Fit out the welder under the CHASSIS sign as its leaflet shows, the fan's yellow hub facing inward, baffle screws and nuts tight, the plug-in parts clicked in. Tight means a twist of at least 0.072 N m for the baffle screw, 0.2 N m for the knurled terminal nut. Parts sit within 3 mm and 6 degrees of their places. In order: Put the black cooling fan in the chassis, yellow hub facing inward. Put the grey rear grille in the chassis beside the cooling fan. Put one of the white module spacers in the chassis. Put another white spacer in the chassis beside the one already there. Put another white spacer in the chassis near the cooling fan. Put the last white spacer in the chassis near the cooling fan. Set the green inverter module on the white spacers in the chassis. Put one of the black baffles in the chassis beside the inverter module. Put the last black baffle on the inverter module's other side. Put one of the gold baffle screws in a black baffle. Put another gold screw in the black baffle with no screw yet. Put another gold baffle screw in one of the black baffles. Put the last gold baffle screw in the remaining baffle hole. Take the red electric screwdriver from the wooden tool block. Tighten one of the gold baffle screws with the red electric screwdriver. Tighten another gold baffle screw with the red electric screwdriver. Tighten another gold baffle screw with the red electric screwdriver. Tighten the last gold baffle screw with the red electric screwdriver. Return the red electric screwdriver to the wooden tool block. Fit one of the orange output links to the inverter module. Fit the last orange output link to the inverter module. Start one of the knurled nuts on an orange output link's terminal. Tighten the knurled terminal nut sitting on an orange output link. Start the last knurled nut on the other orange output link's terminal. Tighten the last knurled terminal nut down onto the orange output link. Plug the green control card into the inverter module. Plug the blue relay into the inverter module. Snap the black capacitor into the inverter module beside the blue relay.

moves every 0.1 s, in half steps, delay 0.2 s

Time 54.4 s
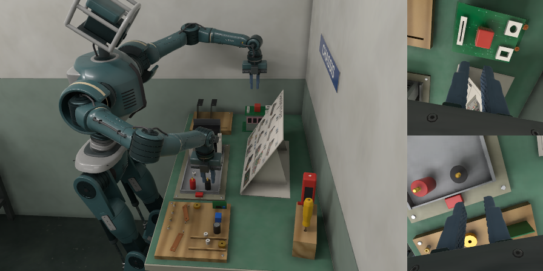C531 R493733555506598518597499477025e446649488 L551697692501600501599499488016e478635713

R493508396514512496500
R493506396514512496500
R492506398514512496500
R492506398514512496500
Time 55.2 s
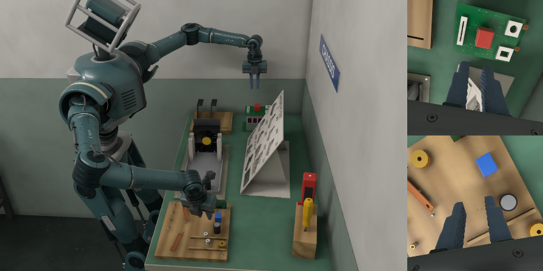C531 R490736510517592536591499459025e415651472 L551696692501600501599499488016e478635713

R494504429509508496500
R496504457505504497500
R499502481
R501500496
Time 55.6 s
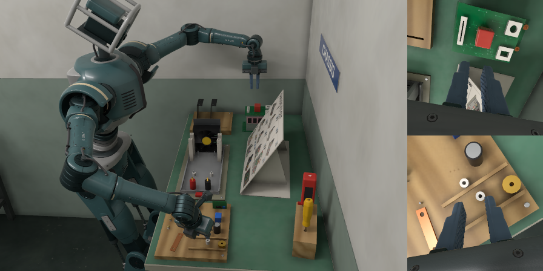C531 R489736492523588542588500453025e410653472 L551696692501600501599499488016e478635713

hold
hold
R500500500
R501502502
R505512510
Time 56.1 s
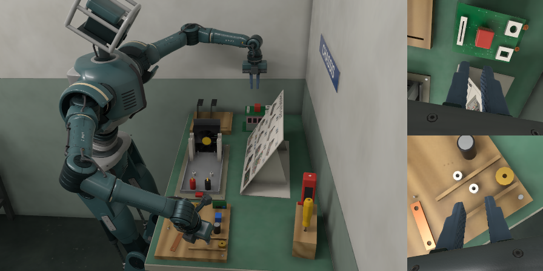C531 R489737491523588542588499453025e410653472 L551696692501600501599499488016e478635713

R509524519
R510532522501502502500
R511534520
R508532515
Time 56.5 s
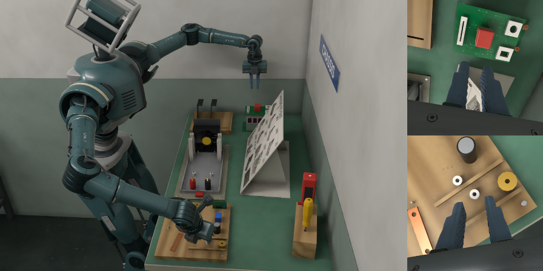C531 R490741494523588542588500452025e413655472 L551696692501600501599499488016e478635713

R502528507
R502518501
R501510498
R500504500
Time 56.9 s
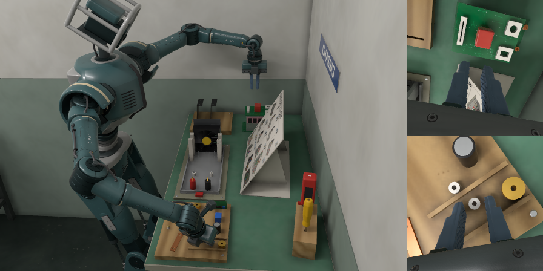C531 R491747496523588542588501452025e416658473 L551696692501600501599499488016e478635713

hold
hold
R500502500500500500494
hold
hold
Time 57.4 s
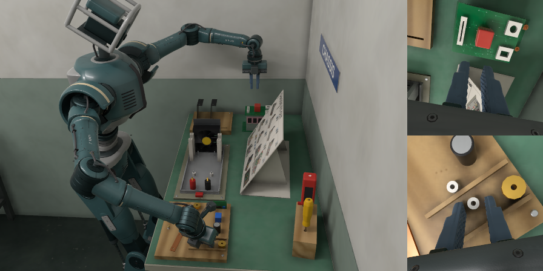C531 R491747496523588542588500452025e416658474 L551696692501600501599499488016e478635713

R499502502500500500494
hold
R500502500500500500495
hold
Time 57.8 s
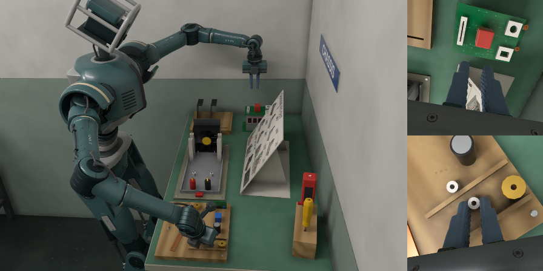C531 R491747496523588542588500452014e416658474 L551696692501600501599499488016e478635713

R500502500500500500496
R500502500500500500504
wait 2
R500476500
R500452506
R503440534500502500500
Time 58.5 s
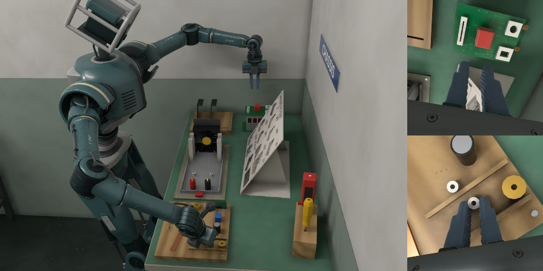C531 R491746496523588542588500452012e415657473 L551697692501600501599499488016e478635713

R503446568500506500500
R505460591500508500500
R504474601500510500500e516482503
R506480608500510500500e531484507
